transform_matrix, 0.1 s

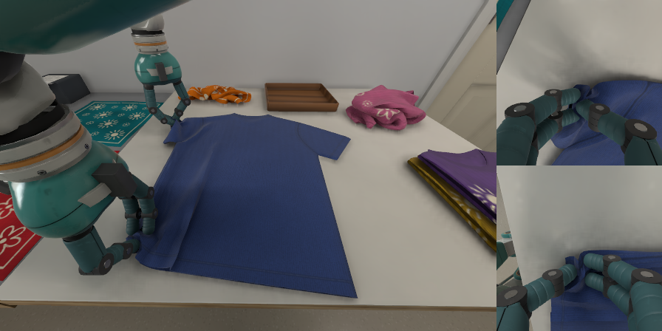R 307 154 816, 4 0 -100, 100 0 4, 7, tips 0 -11 142, 12 13 145, -12 13 145. L 610 191 835, 1 2 -100, 50 -87 -1, 0, tips 0 5 142, 12 -7 145, -12 -6 144. Base. Head 0 42. Camera 192 0 1050, 74 0 -67, 0 -100 0
right matrix: -0.001 0.999 0.044 0.307 1.000 0.001 -0.002 0.154 -0.002 0.044 -0.999 0.816; gripper: 0.007; thumb: 0.000 -0.011 0.142; index: 0.012 0.013 0.145; middle: -0.012 0.013 0.145
left matrix: 0.865 0.501 0.006 0.610 0.501 -0.865 0.016 0.191 0.013 -0.011 -1.000 0.835; gripper: 0.000; thumb: 0.000 0.005 0.142; index: 0.012 -0.007 0.145; middle: -0.012 -0.006 0.144
base: 0.000 0.000 0.000
head: -0.002 0.733

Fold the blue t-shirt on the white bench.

right matrix: -0.001 0.999 0.043 0.307 1.000 0.001 -0.002 0.154 -0.002 0.043 -0.999 0.814; gripper: 0.025; thumb: 0.000 -0.022 0.145; index: 0.012 0.021 0.147; middle: -0.012 0.021 0.147
left matrix: 0.865 0.501 0.005 0.610 0.501 -0.865 0.016 0.191 0.013 -0.011 -1.000 0.835; thumb: 0.000 -0.014 0.130; index: 0.012 0.011 0.136; middle: -0.012 0.009 0.137
head: -0.004 0.734
